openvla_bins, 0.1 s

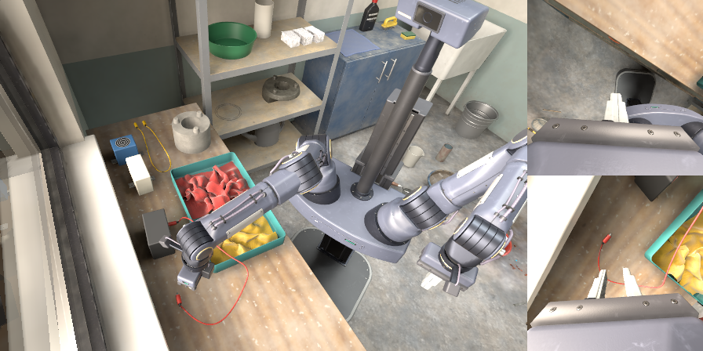R -188 291 906, -16 64 76, 33 -69 65, 30. L 413 272 817, -8 66 75, -81 -48 33, 0. Base. Camera 1042, 8 -66 -75

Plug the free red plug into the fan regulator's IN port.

125 130 130 121 132 135 69 128 128 128 128 128 128 0 128 128 128
